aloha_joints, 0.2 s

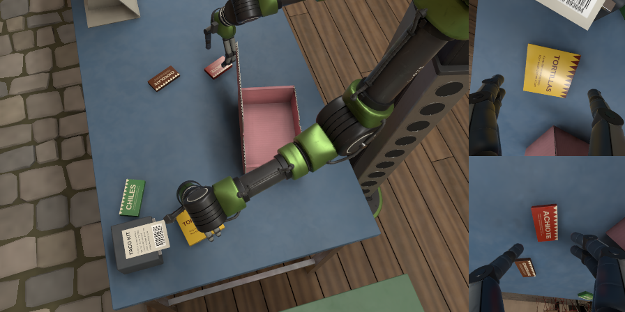R joints -11 -13 96 -35 -57 -99, 455 -187 80, 19 15 -97, -62 78 0, 74, tips 0 -46 145, 12 45 147, -12 45 146. L joints 25 12 70 40 -80 92, 521 348 80, -3 -1 -100, 53 -85 -1, 126, tips 0 75 146, 12 -74 147, -12 -74 147. Torso joints 807. Base. Camera 443 666 1105, -2 -43 -90, -100 5 0
[0.433, 0.213, 1.216, 0.699, -1.401, 1.598, 1.00, 0.000, 0.075, 0.146, 0.012, -0.074, 0.147, -0.012, -0.074, 0.147, -0.190, -0.219, 1.673, -0.618, -0.990, -1.737, 0.58, 0.000, -0.046, 0.145, 0.012, 0.045, 0.147, -0.012, 0.045, 0.146, 0.807, 0.000, 0.000, 0.000]

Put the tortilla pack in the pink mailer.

[0.425, 0.234, 1.183, 0.707, -1.439, 1.487, 1.00, 0.000, 0.075, 0.145, 0.012, -0.073, 0.147, -0.012, -0.074, 0.147, -0.190, -0.219, 1.674, -0.618, -0.990, -1.736, 0.59, 0.000, -0.046, 0.145, 0.012, 0.046, 0.147, -0.012, 0.045, 0.146, 0.807, 0.000, 0.000, 0.000]
